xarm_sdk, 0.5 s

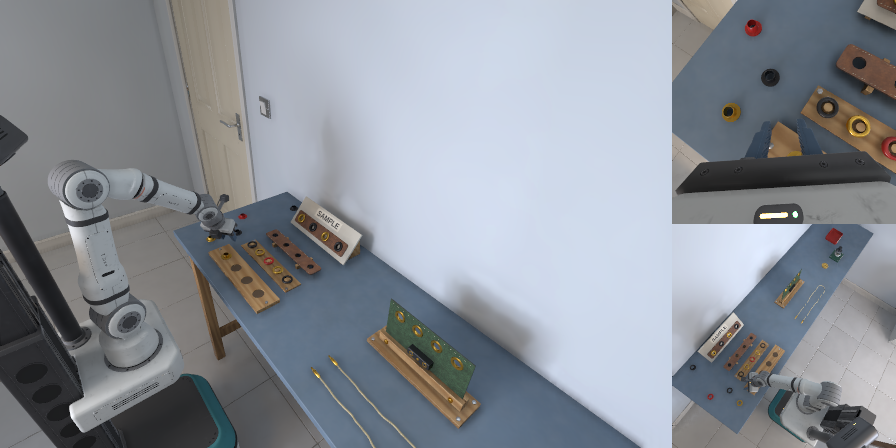R 472 162 61, 38 31 -87, 62 -79 -1, 36. Base. Camera 80 -942 883, 53 64 -56, 78 -63 2
arm.set_servo_cartesian([472.2, 162.1, 61.3, -179.3, -29.4, 37.9])
arm.set_gripper_position(282)
base.move(0.0, 0.0, 0.0)

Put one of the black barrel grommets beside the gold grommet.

arm.set_servo_cartesian([522.5, 234.1, 55.8, -180.0, -29.4, 43.6])
base.move(-0.3, 0.0, 0.0)
